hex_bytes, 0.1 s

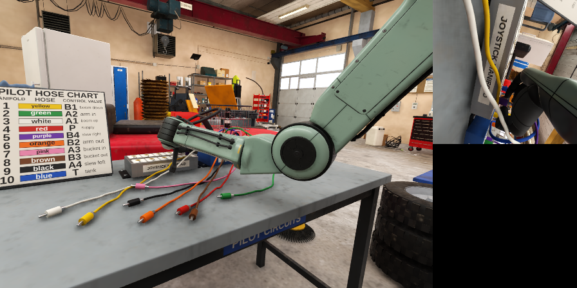R -102 174 828, 52 38 77, -81 -6 58, 12, tips 22 33 128, 23 78 131, 8 52 90, -13 48 79. Camera 1100, 1 18 98, 100 -4 0

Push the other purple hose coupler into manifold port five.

800800801800800800E49800800800800800800800800800800800800
